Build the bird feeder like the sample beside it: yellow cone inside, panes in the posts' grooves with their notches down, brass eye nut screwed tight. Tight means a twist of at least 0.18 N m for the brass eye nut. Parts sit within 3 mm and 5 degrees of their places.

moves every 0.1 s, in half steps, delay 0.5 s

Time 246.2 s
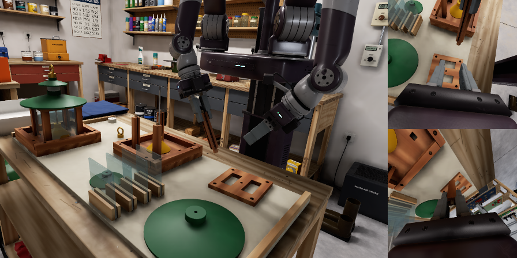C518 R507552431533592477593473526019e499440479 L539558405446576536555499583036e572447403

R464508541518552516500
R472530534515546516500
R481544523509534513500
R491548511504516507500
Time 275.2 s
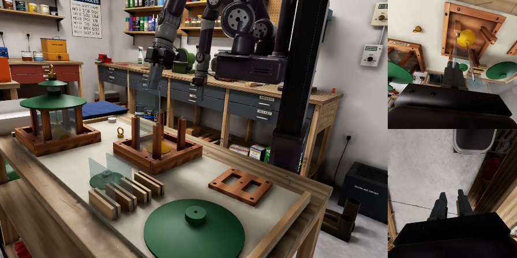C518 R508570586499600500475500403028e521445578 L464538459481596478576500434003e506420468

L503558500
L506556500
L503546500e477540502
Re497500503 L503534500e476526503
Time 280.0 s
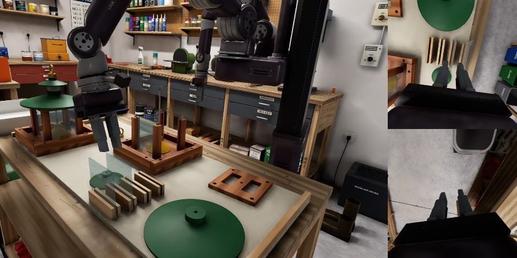C518 R508570586499600500475500403028e521445579 L454561379526595484435505425022e474452416

L513534494
L510526493
L507516496
L504506499
hold
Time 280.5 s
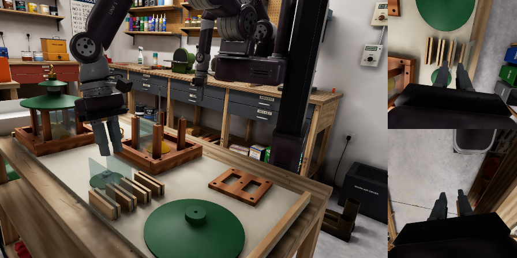C518 R508570586499600500475500403028e521445579 L455565378525595483434504425022e474454416

hold
L503498503500500500478
hold
hold
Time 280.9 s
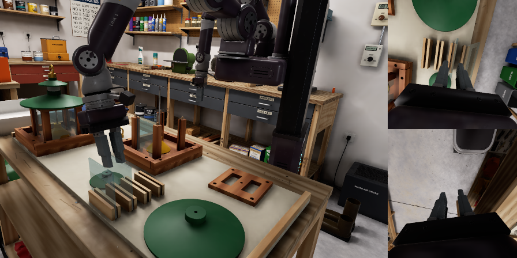C518 R508570586499600500475500403028e521445579 L457570377525595484435504425022e474459414

L503496500
hold
hold
hold
L500484503
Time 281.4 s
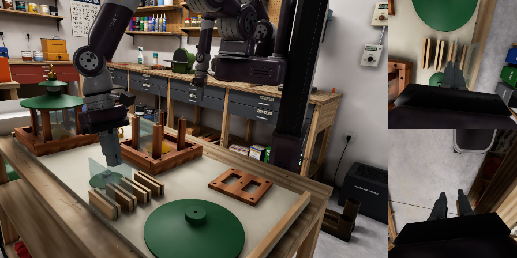C518 R508570586499600500475500403028e521445579 L457570377525595483435504425003e473459414

L494470505
L491458508
L492448512
L500432524
L511422542
L526412561500500503500
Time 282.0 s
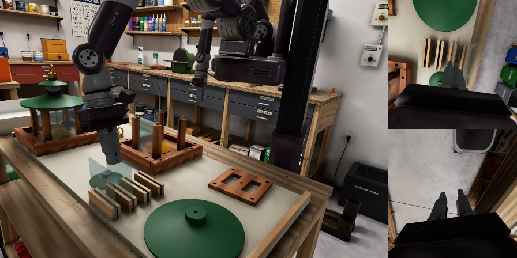C518 R508570586499600500475500403028e521445579 L456567378525595484435504425003e474456415

L540406577
L551410589501500501500
L558420596e548408564
Re504500496 L563436602501498499500e548422567
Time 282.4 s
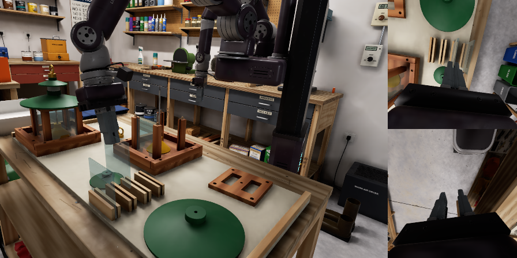C518 R508570586499600500475500403028e521445579 L455554383525595483434503425003e476444420

L565448606500498500500e551434570
L570460612e552446572
L571470614500500497500e549456569
L564478618e548468567
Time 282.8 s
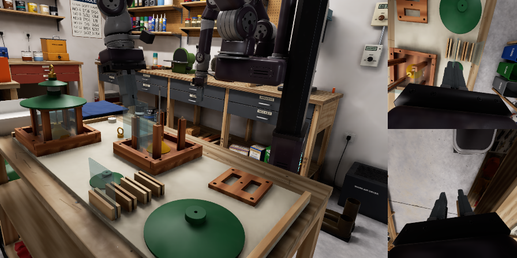C518 R508570586499600500475500403028e521445579 L465535401522596482434501425003e486422434

L553482620e549476566
L528490613
L501500602
L478512588
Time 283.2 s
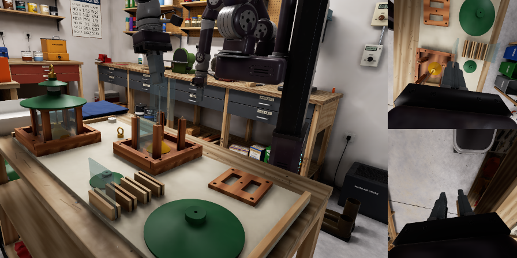C518 R508570586499600500475500403028e522445578 L479525425522596480434500425003e497409449

L464524571
L470536547
L483540523
L495532510
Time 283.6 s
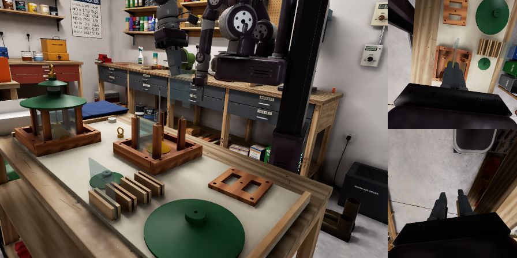C518 R508570586499600500475500403028e522445578 L485523449523595479434499425003e503406463

L500520503
hold
L503502500
hold
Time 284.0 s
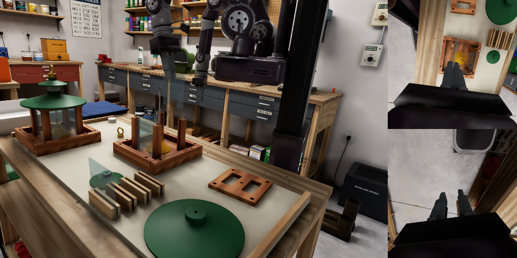C518 R507570586499600500475500403028e522445578 L479530460524595481434501425003e493411468

hold
L501498499
hold
hold
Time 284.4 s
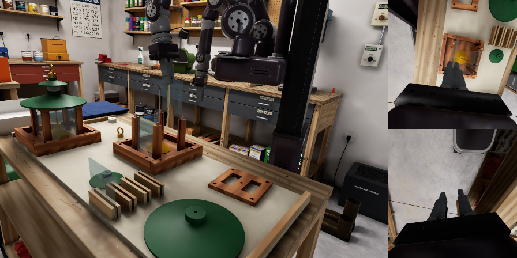C518 R508570586499600500475500403028e522445578 L479533460523595481434501425003e491413468

hold
L503500500
L501506501499500501500
L500510500
L501510499
L501508499
L503508500
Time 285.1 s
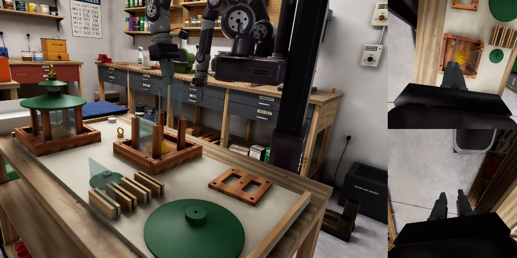C518 R508570586499600500475500403028e522445578 L479533460523595481434501425003e491413468

L503510500
L501508499
L501506499
hold
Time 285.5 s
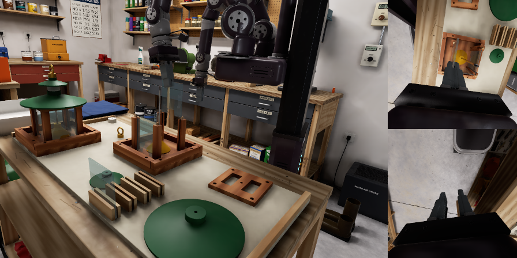C518 R508570586499600500475500403028e522445578 L479535460523595480434500425003e489414469

hold
hold
L503508500
L503522500
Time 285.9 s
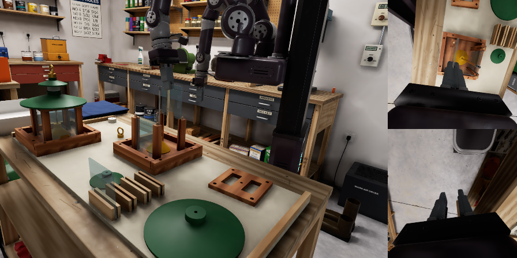C518 R508570586499600500475500403028e522445578 L479538460523595480434500425003e487416469

L501540499
L501552499
L500558500
L501558501
L503558500
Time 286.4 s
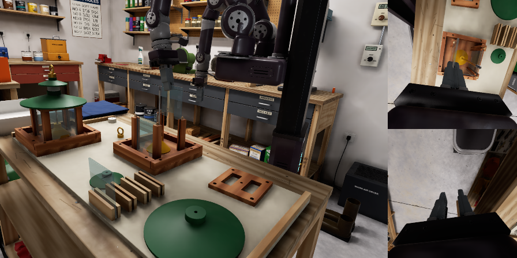C518 R508570586499600500475500403028e522445578 L479539460523595480434500424003e484418469

L503556500
L503546500
L503532500
L500518500
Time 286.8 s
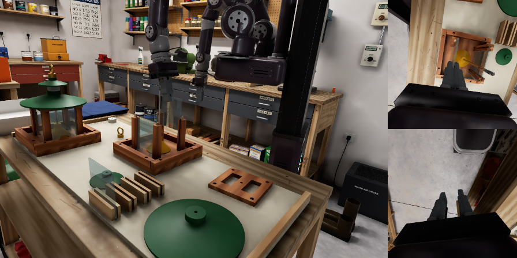C518 R508570586499600500475500403028e522445578 L479552460523595480434500424003e475429470

L501508499
hold
L503500500
hold
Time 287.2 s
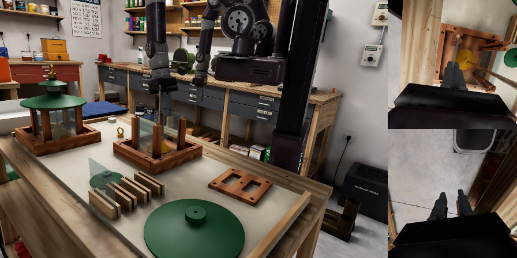C518 R508570586499600500475500403028e522445578 L479563460523595480434500425003e470439471

hold
L501498499500500500512
hold
hold
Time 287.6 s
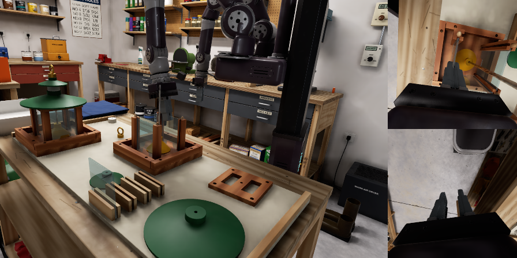C518 R508570586499600500475500403028e522445578 L479565460523595480434500424003e469440471

hold
hold
hold
hold
L500488503
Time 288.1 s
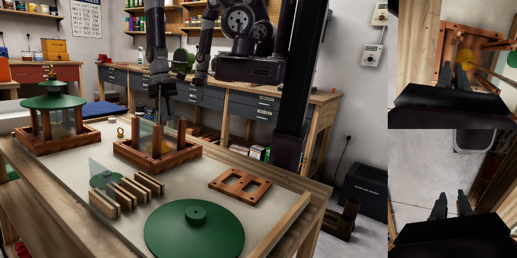C518 R508570586499600500475500403028e522445578 L479565460523595480434500425015e469440471

L496474504
L493462507
L490452507500500500507
L480444496
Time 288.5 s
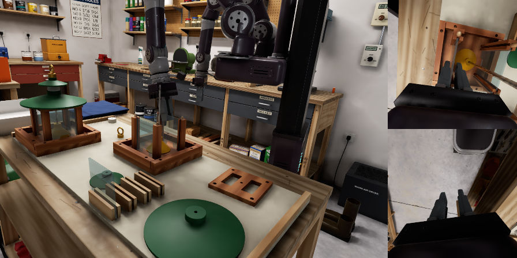C518 R508570586499600500475500403028e522445578 L479565460523595480434500425015e469440471

L465442480
L451454458
L440468438
L437484425501500499500
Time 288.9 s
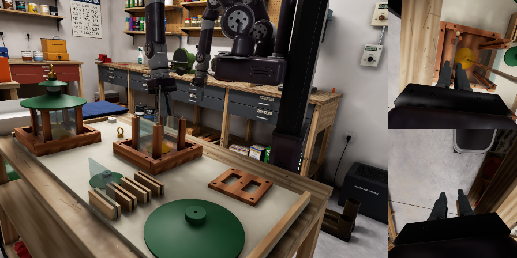C518 R508570586499600500475500403028e522445578 L477559461523595480434500425015e472433472

L437494417
L438502405
L438504394499500499500
L446506387
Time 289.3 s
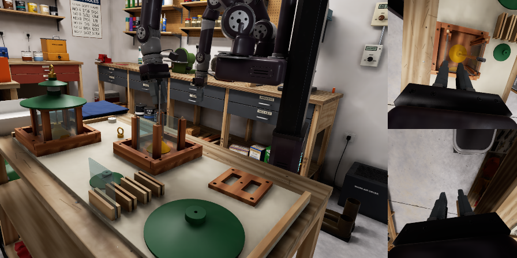C518 R508570586499600500475500403028e522445578 L468548455523595481434500425022e475426464

L456506383500500500500
L470506378
L482506373500500500500
L493506374
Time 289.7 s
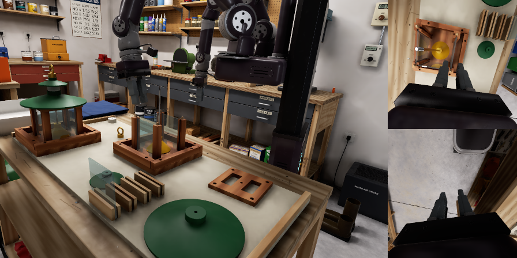C518 R508570586499600500475500403028e522445578 L454548437524596482435502424022e471431451

L503508376
L507510383
L509512394499502501500
L511518411
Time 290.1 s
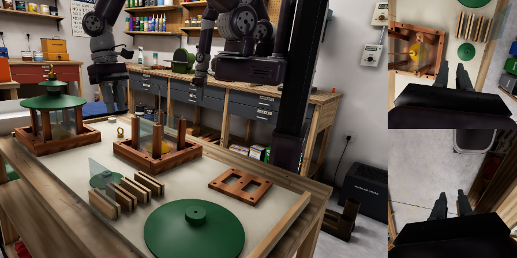C518 R508570586499600500475500403028e522445578 L445550411525595484435504424022e469440435

L512522427497500500500
L512528448
L513530469
L509524486
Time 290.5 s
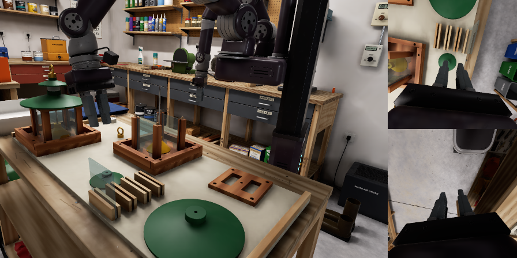C518 R508570586499600500475500403028e522445578 L445552386525596485435505424022e472449421

L506516495
L506506497
hold
L503498500
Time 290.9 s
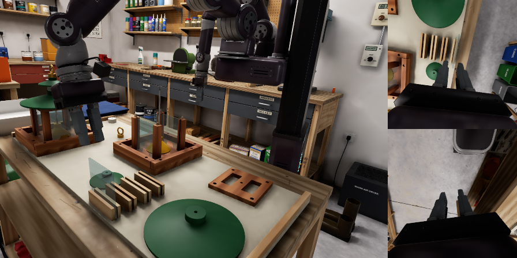C518 R508570586499600500475500403028e522445578 L447558372526595485435505424022e473458415

hold
hold
hold
L506510500
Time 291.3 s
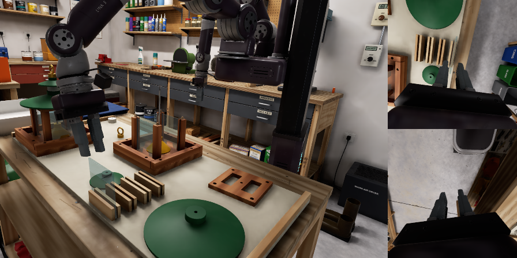C518 R508570586499600500475500403028e522445578 L448561371525595484435505424022e473460414

L509522498
L512530495
L512534495
L510528496
L506516497
L506506500
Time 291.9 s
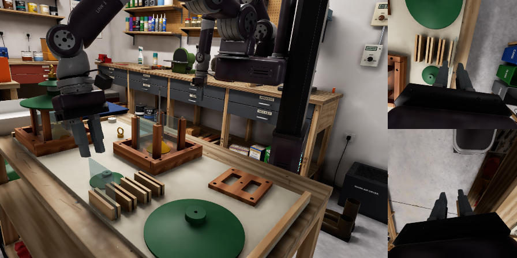C518 R508570586499600500475500403028e522445578 L448563370525595484435505424022e473462413

hold
hold
L501498501500500500478
hold
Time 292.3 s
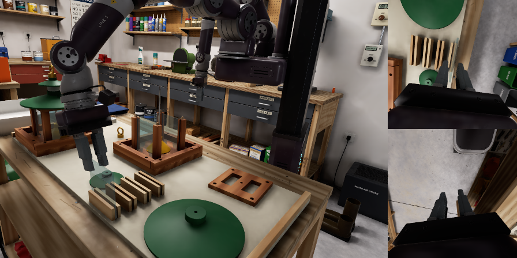C518 R508570586499600500475500403028e522445578 L450570369525595484435505424022e473467412

hold
hold
hold
hold
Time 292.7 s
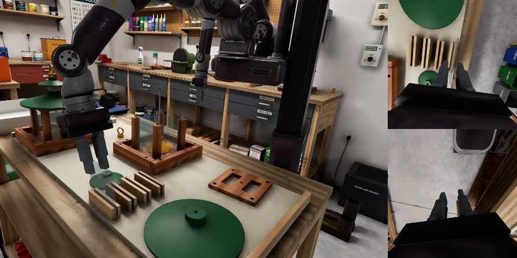C518 R508570586499600500475500403028e522445578 L450570369525595484435505424022e473467412

L500484503
L496470504
L491458508
L490448512499496501500
L493432522500484503500
L501422537501470504500
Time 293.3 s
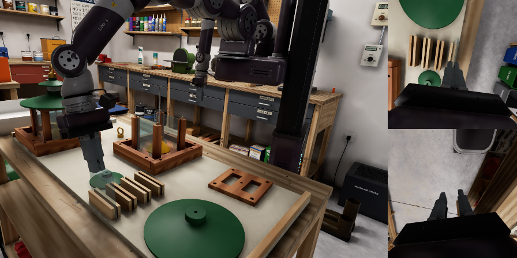C518 R508570586499600500475500403028e522445578 L450570369526595484435505424003e473466412

L518422565501452507500
L536426587501434510500
L548438597502424509500
L555454599504422504500
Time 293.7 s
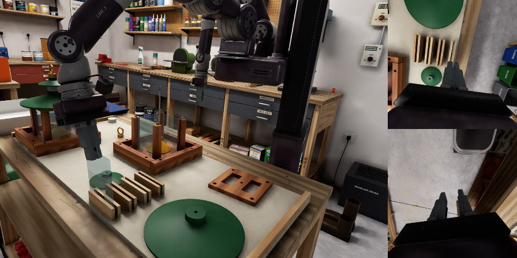C518 R508570586499600500475500403028e522445578 L447560371525595484437504423003e473457415

L557464595506420500500
L555466593504420499500
L557464595504422496500
L558462596505424493500
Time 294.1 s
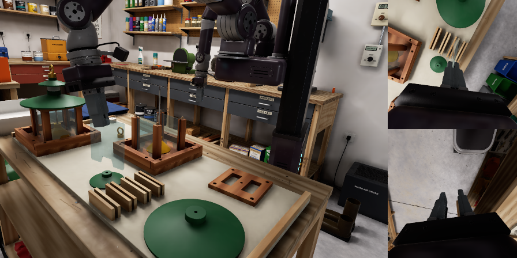C518 R508570586499600500475500403028e522445578 L450546383524597492465500406003e477442420

L558462596506432492500
L555466593506444492500
Re501500499 L549476583505460493500e528462534
L542488570503474494500
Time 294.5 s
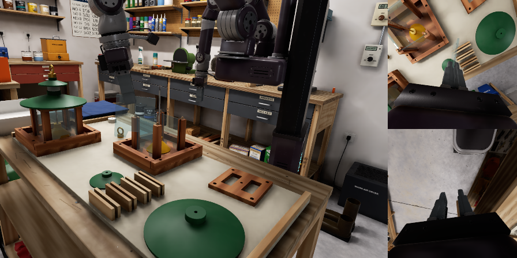C518 R508570586499600500475500403028e522445578 L463536406521597508530501405003e487425430

L533506551
L523522534501496499500
L512522516
L505516506
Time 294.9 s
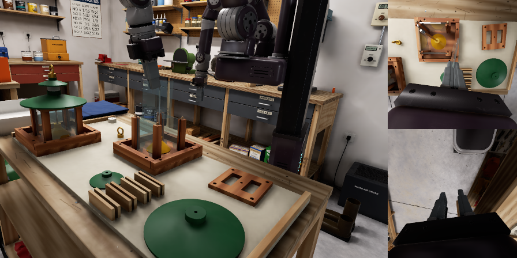C518 R508570586499600500475500403028e522445578 L475529426520596520570501428003e495415438

L503508500
hold
hold
hold
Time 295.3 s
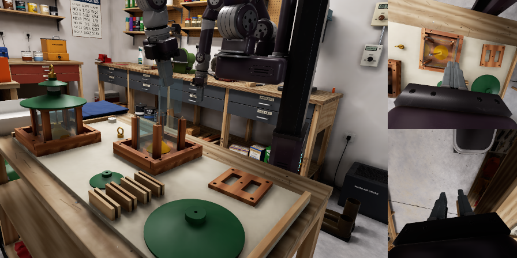C518 R508570586499600500475500403028e522445578 L481531436520595522575500434003e495414440

hold
hold
hold
L504500502
